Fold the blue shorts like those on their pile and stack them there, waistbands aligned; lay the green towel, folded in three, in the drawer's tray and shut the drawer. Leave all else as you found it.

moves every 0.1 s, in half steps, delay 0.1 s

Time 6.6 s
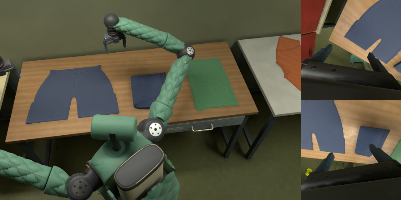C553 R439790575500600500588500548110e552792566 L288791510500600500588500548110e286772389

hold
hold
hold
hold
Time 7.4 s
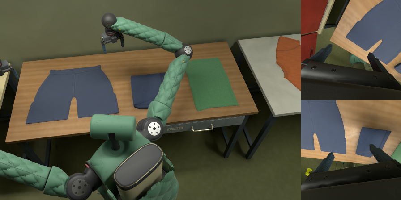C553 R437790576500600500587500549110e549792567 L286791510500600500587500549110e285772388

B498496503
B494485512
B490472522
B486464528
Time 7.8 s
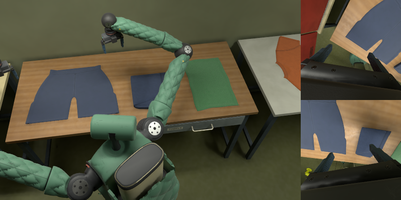C553 R436790576500600500587500550110e549792569 L286791508500600500587500550110e288772387

L508494502 B486465527
B490475519
hold
hold
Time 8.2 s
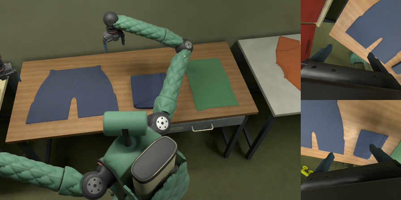C553 R439790580500600500583501556110e550792581 L294789502499600500583501556110e302772380

hold
hold
hold
hold
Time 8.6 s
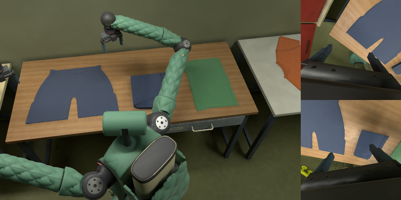C553 R435790579501600500583500556110e549792581 L291791500500600500583500556110e302773379

hold
hold
hold
hold
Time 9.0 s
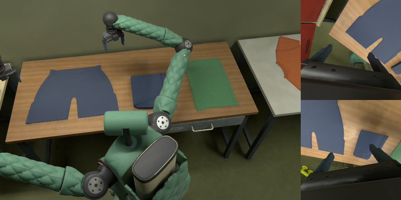C553 R437790580500600500583500556110e550792581 L293790501500600500583500556110e302772380

R482508502500502500460 L502508496500502500460
R462520507500504500460 L503520498500502500460
R447530510500506500460 L501530497500502500460
R443532510500506500460 L498534497500504500460
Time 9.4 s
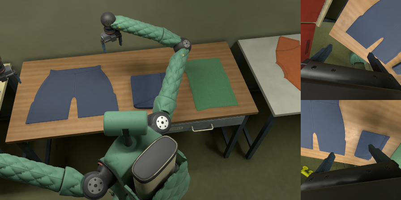C553 R435792580500600500583500555104e547792582 L293792501500600500583500555109e302774380

R439532512500506500472 L499534494500504500466
R437534513501506502500e446492512 L500534496502504499500
R433536514501506502500 L500536496502504499500
R430540513501506502500 L502540496500504500500
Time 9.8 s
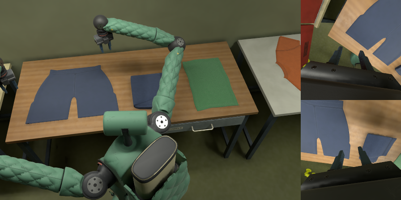C553 R422799583501600499586500552043e538791584 L292799501500600499585500553051e300777378

R427542515500508500500 L501542497500504500500
R422542516500508500500 L501544497500506500500e494518506
R417546519502508499500e422498511 L500544496500506500500e493520504
R416546517503508501500e421498509 L500546496500504500500
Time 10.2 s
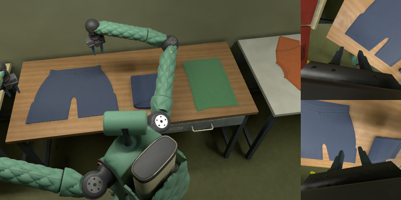C553 R405809587500600499589500547043e526791587 L292809501500600500587500550044e298781377

R416546517501508502500e418504509 L500548496500504500500
R413548519501510502500e411510509 L500550496500506500500
R413550519501510502500e410512507 L501550497502506499500
R410550519501508502500e403510504 L501550497502506499500
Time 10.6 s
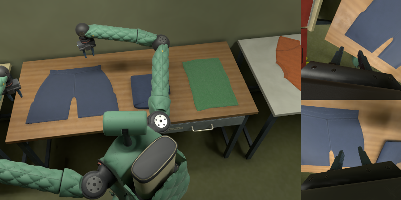C553 R390818591500600499591500542043e512791588 L292818500500600499588500548044e297785376

R412550517501508502500 L500550496500506500500
R410548519501508502500 L500548496501506502500
R411550520500510500500 L500552496500506500500
R411550520502510499500 L500550496500504500500
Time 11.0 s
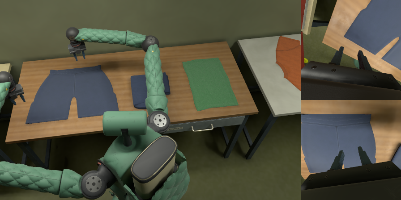C553 R369831596500600499594500535043e494793588 L292831500500600500590500543044e295791374

R413550519503508501500 L501550497500504500500
R413548519501508502500e399522485 L502550496500506500500e494526509
R416546520501510502500 L501548497500506500500e495524510
R417544519501508502500 L501544497502506499500e495524510
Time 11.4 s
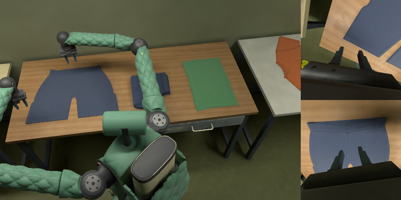C553 R350842600501600499596500529043e476796586 L292842500500600500592500540044e293796373

R419546518501508502500 L502546499
R422544518501508502500 L502544499500504500500
R426542518501508502500 L502542499501504502500
R431540517501508502500 L502540499501506502500
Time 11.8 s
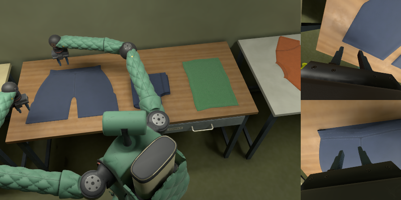C553 R333852604500600499597500523043e458801582 L291852500500600500593500537044e293800373

R432536516501506502500 L501538497
R437534516503506501500 L502534499500504500500
R440532514503506501500 L502532499500504500500
R445532513501506502500 L503532498500504500500
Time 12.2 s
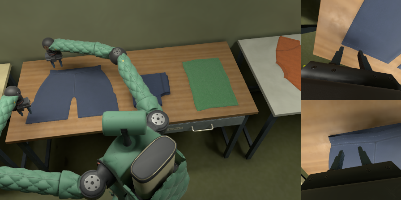C553 R318861608500600500598500518043e442806576 L291861500500600500594500534044e292804372

R449528513501506502500 L503530498
R458522512 L503524501500502500500
R475512506500502500500 L503512501
R492504503 L504502500500502500500
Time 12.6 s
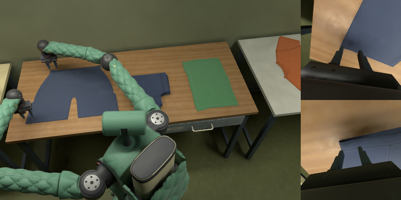C553 R307868611500600500599500515043e428812568 L291868499500600500595500532044e291807372

L504496500
R506496499 Le501502516
hold
hold
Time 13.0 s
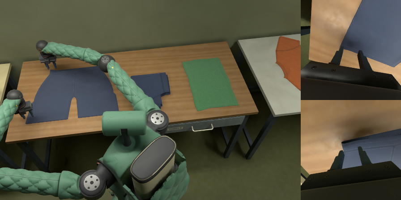C553 R306868611500600500599500514043e425813566 L291868499500600500595500531044e291807372

hold
hold
L504496502
L505496504
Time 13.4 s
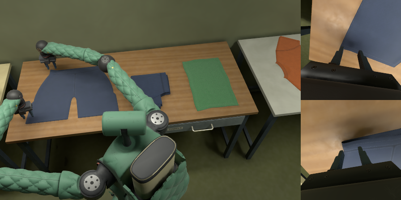C553 R305868611500600500599500514043e425813566 L291868499500600500595500531044e291807372

L505496504
hold
hold
hold
R504508500 L503508501
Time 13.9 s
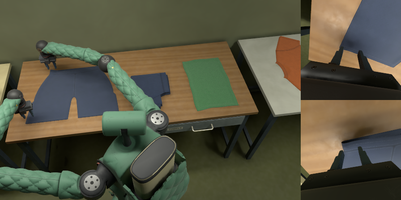C553 R305868611500600500599500514043e425813566 L291868500500600500595500531044e291807373

R507520500 L504520500
R508532502 L503530498
R507534503501502502500 L502532499
R507532503 L502532499
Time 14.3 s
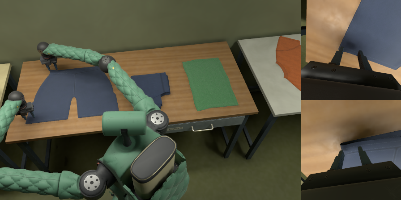C553 R306872611500600500599500514043e426814567 L291872500500600500595500531044e291809373

R508524502 L503526501
R506512499
L503502501
R503498498
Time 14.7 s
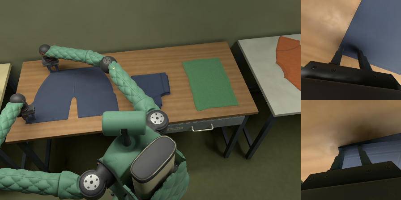C553 R307878612500600500599500513043e427817568 L291878500500600500595500531044e290811373

hold
L502498499
R503500501 L502500499
R503502501 L502502499
R503504498 L503502501
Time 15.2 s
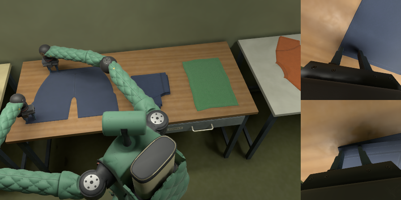C553 R307878612500600500599500513043e427817568 L291879500500600500595500531044e290812373

R503504498 L503502501
R504504500 L503502501
R504504500 L502502499
R503504498 L502504499
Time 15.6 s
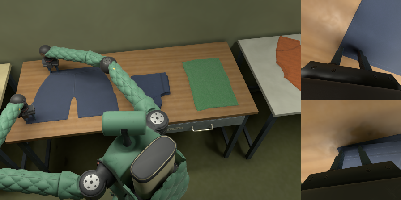C553 R307880612500600500599500513043e427818568 L291880500500600500595500531044e290812373

R503504498 L503504501
L503504501
hold
hold
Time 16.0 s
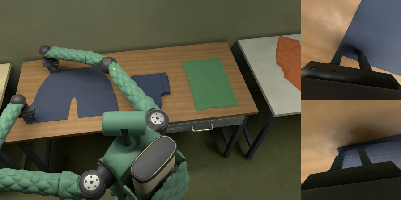C553 R307880612499600500599500513043e427818568 L291880500500600500595500531044e290812374

R504504500500500500494 L504504500500500500494
R507504500 L506502501
R509504499500500500490 L507502500500500500490
R510504501 L508502502500500500494
R510504501500500500494 L508502502500500500497
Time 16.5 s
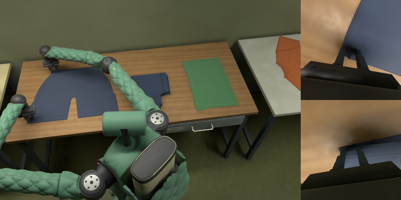C553 R307880612499600501599500513034e428818568 L292880500500600500595500531031e290813374

R510504501 L508502502
R510504501500500500495 L508502502500500500490
R510504501 L507504500
R511504503499500498495 L509502499500500500495
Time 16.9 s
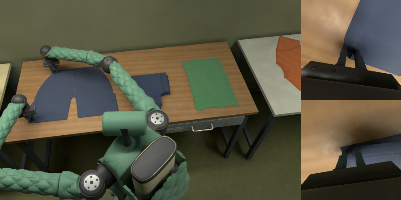C553 R308880612499600501599501514023e429818569 L293880501500600500595500531023e290813374

R511504503 L510502501
R510504501500500500494 L508504502500500500494
R511504503 L508504502
R511504503500500500493 L510502501500500500493
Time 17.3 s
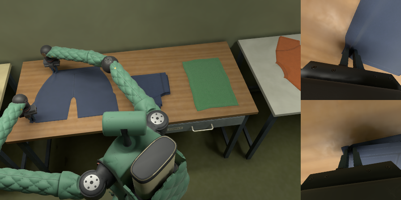C553 R309880612500600500599500514013e430818570 L294880501500600501595500531013e290813374

R514504503500500500493 L510502501499500498493
R513504501 L508502502
R511504503 L507504500
hold
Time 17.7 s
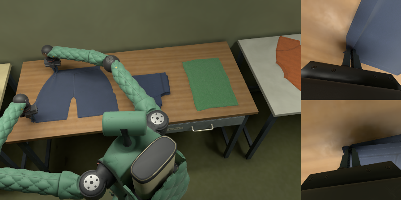C553 R310880612499600500599501514008e432818571 L295880501500600500595500531005e290813375

L503502498
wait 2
R508496502 L506490499499500503500
R511490503500502500500 L511476498498500504500
R514484503 L516464499496502505500
